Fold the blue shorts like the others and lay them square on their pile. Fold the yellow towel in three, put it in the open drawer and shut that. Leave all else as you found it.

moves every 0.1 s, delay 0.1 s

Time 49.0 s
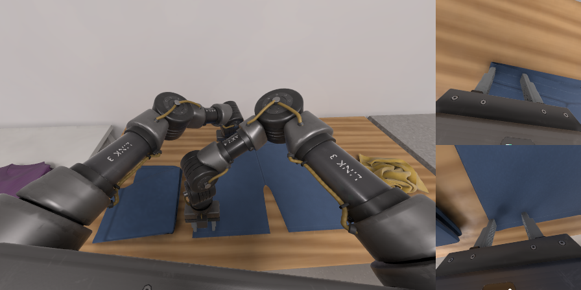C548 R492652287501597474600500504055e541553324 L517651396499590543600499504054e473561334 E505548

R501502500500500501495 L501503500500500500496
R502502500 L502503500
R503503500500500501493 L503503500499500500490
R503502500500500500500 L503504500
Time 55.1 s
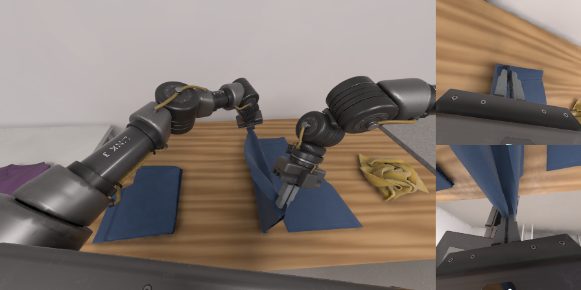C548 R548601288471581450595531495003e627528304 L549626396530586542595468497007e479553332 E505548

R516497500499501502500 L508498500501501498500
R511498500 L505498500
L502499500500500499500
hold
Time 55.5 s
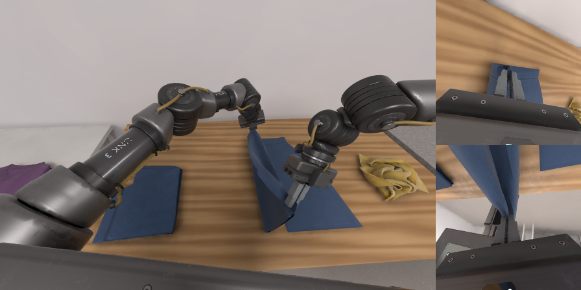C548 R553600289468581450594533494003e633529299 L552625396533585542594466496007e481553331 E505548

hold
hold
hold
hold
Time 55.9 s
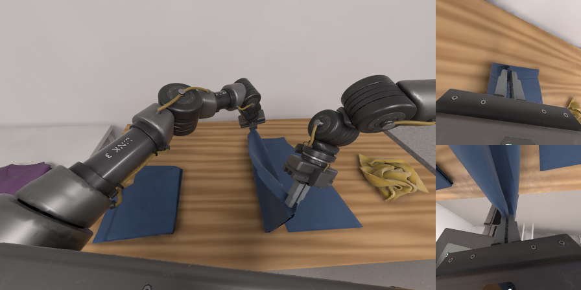C548 R553600289469581450594533494003e633529299 L552625396533585542594466496007e481553331 E505548

hold
hold
hold
hold
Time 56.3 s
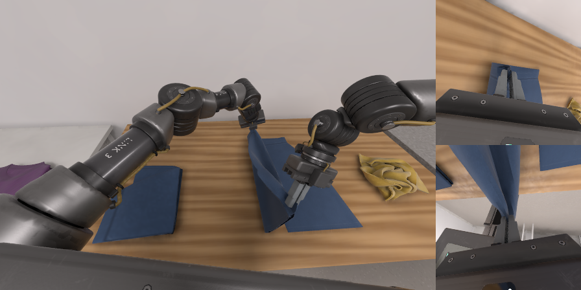C548 R553600289469581450594533494003e633529299 L552625396533585542594466496007e481553331 E505548

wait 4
R499500500 L499499501
L498500501 B500500499
B500500497
R499500500 L498500500 B500500496
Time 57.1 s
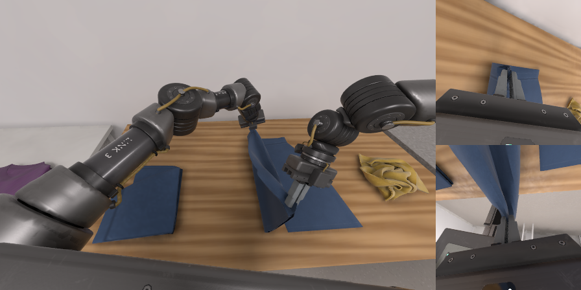C548 R553601289469581450594533494003e633529299 L552625396533585542594466496007e481553331 E505548

R499500500500499500500 L498499500 B501500495
R498500500 L496499500500499500500 B501500494
R497499501500499500500 L494500501 B501500492
R497499501500499500500 L492500502500498500500 B500500491
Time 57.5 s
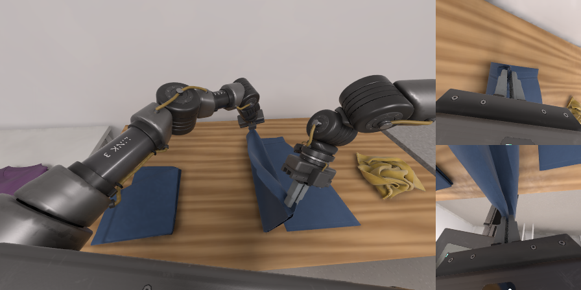C548 R553601289469581449594533495003e632529300 L551625396533585542594466497007e480553332 E505548

R496499501500498501500 L490499502 B501500490
R496500501 L489499501501498500500 B501500489
R495500502500498500500 L487500502501498500500 B501500488
R494500503500498500500 L486501502500498500500 B501500487
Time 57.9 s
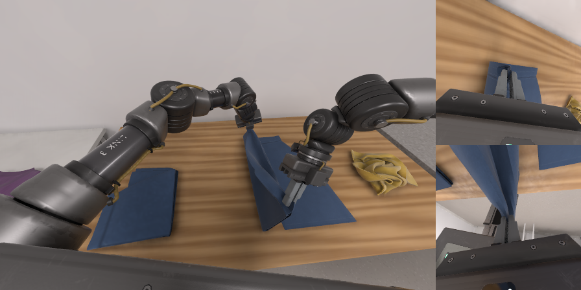C548 R552601289470581449594534497003e631529301 L548625397532585543594466499007e476553333 E505548

R493499503500497500500 L484500502500498500500 B501500486
R493499503500497500500 L482500502500497500500 B501500485
R493500503500497500500 L481500502500497500500 B501500484
R492500503500497500500 L480499503500497500500 B502500483
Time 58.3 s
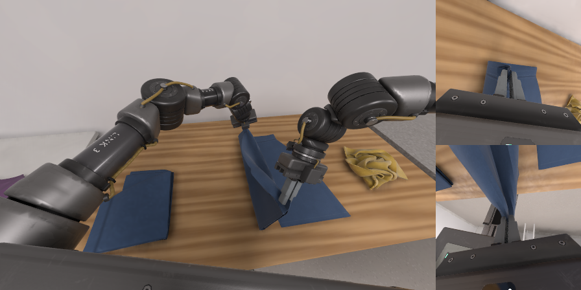C548 R549600291472581448594533500003e628528304 L542625398530585544594466501007e470552335 E505548

R491500503500497500500 L479499503500497500500 B502500482
R491500503500497500500 L478500503500496500500 B501500481
R490500503500496500500e487495508 L476500502500496500500 B501500480
R490499503500496501500 L475500501500496500500e478494504 B502500479
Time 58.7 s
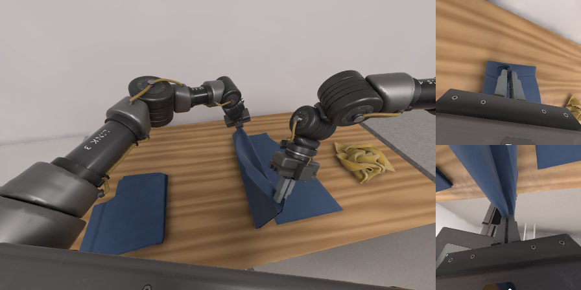C548 R546601292474581447594533504003e623527307 L534625399528585545594466506007e463551337 E505548

R489499504500496501500 L474499501500496500500e477496504 B502500479
R489500504499496500500 L472501501500495500500e475496503 B502500478
R488501504499495500500 L471501501500495500500 B502500478
R487499504500495500500 L470499501500495500500 B502500477
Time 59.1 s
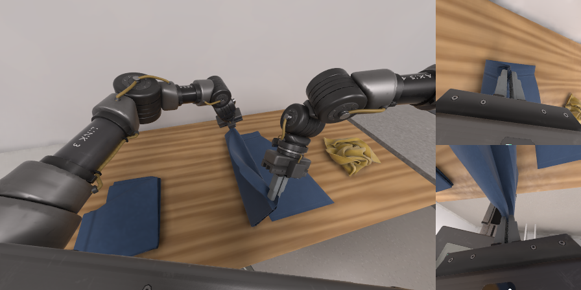C548 R542600293477581445594533510003e617526310 L524625399526585547593465511007e454550339 E505548

R487500503500495500500 L469499500500495500500 B502500477
R487499503500496500500 L469499500500495500500 B502500476
R487499503500495500500 L469500499500495500500 B502500476
R487500503500495500500 L468500499500495500500 B502500475
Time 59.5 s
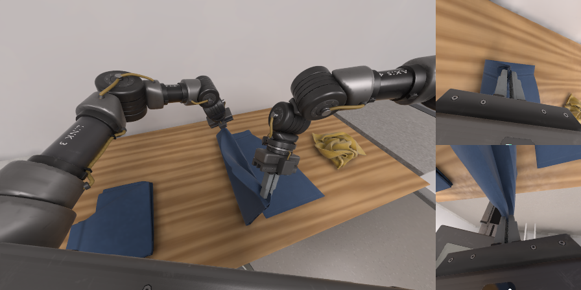C548 R537600295481581444593533516003e610525314 L513625400523585548592465517007e444549340 E505548

R486500503500495500500 L467500498500495500500 B502500474
R486500503500495500500 L466499497500495500500 B502500474
R485500502500495501500 L466500496500495500500 B502500475
R485499502500494501500 L465500496500494500500 B502500474
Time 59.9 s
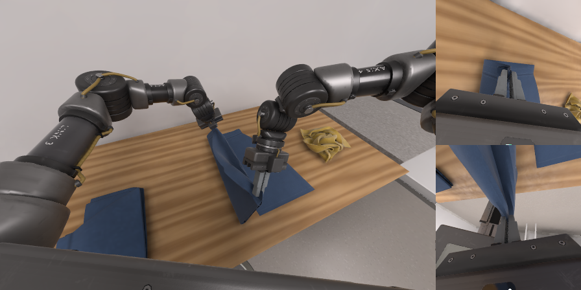C548 R532600296485581443592533522003e602524317 L500625399520585550591465523007e433549340 E505548

R485499502500495500500 L465500496500494500500 B502500474
R485499502500494500500 L466500495499494500500 B502500474
R485500502500495500500 L465499494500495500500 B502500475
R484500502500494500500 L465500493500495500500e474494494 B502500474
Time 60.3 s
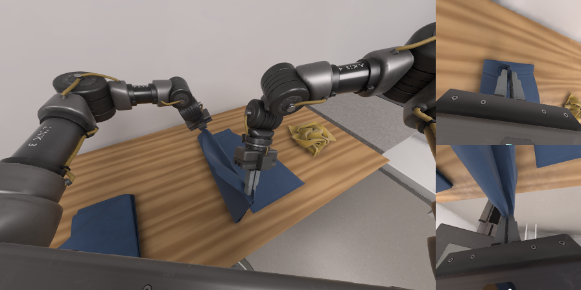C548 R526600297489581442590533529003e594523320 L487625397516585551589465530007e422549339 E505548

R485500501500495500500 L465500492500494501500e474496492 B502500474
R485500500500494500500 L467500492500494501500e476497492 B502500475
R485500500499495500500 L467499492500494500500 B502500475
R485500500499495500500 L466500491500495500500 B502500475
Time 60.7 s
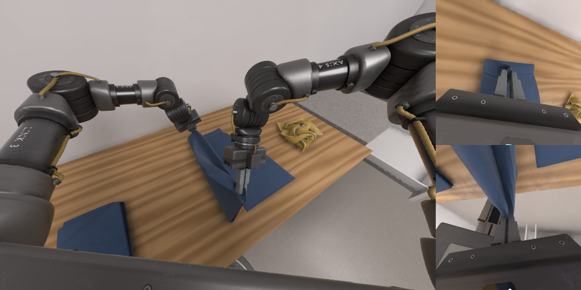C548 R521600298493581442587533536003e585522321 L474625395511585552586466537007e412547336 E505548

R485500500500495500500 L466500490500495500500 B502500475
R486500500500494500500 L468500490500495500500 B502500476
R486500499500494500500 L468500489500494500500 B502500476
R486499499500495500500 L469500489500494500500 B502500477
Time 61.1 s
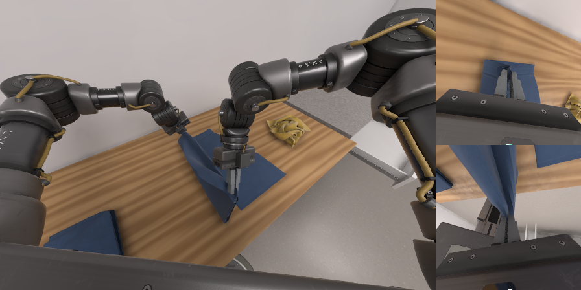C548 R515600298498581441585533542003e576521322 L461625391508585553584465543007e401547332 E505548

R486499499500495500500 L469500489500495500500 B502500478
R486499499500495501500 L470500489500495500500 B502500478
R486500498500495501500 L471500489500495500500e480496488 B502500479
R487500498500496500500 L473499488500495500500 B502500479
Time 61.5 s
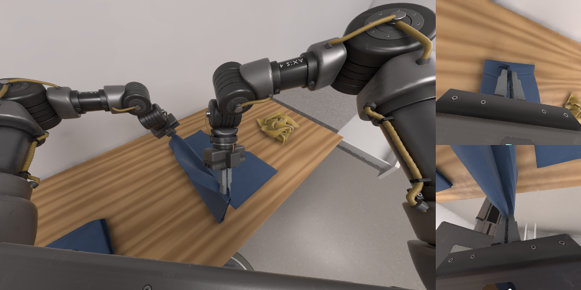C548 R509600298502581441581533548003e568520322 L449625387505585553580465548007e392548327 E505548

R488500498500496500500 L474499488500495501500 B502500480
R488500498499496500500 L475500488499495501500 B501500481
R488500498499495500500 L476500488500496500500 B501500482
R489500498500495500500 L476500488500496500500 B501500483
